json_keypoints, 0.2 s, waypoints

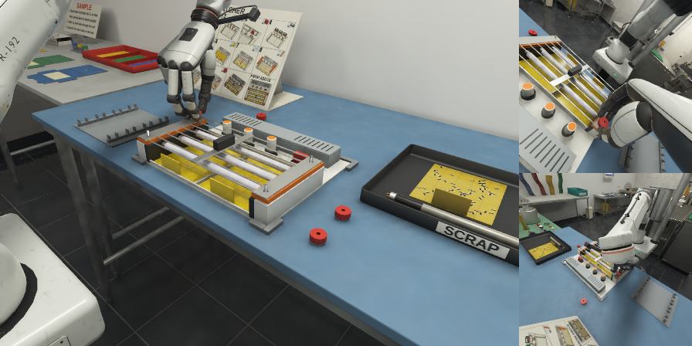R 598 164 82, 0 -2 -100, -98 -19 1, 21, tips 19 46 176, 34 86 178, 8 90 179, -15 61 79, -31 60 72. Base. Camera 77 -471 380, 66 55 -50, 65 -76 1
{"arm": {"points": [598.4, 166.0, 202.4, 618.1, 167.8, 82.3, 578.2, 160.0, 82.5], "thumb": [18.9, 45.6, 176.3], "index": [34.4, 85.7, 177.6], "middle": [8.4, 89.5, 178.6], "ring": [-14.6, 60.7, 79.1], "little": [-31.3, 59.9, 72.0]}, "base": [0.0, 0.0, 0.000]}

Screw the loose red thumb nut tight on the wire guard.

{"arm": {"points": [597.6, 166.6, 207.4, 622.5, 170.7, 87.2, 572.1, 158.0, 87.6], "thumb": [19.9, 37.6, 176.3], "index": [33.4, 93.7, 177.6], "middle": [8.4, 96.6, 177.6], "ring": [-14.6, 58.7, 82.1], "little": [-30.3, 57.9, 75.0]}, "base": [0.0, 0.1, 0.000]}
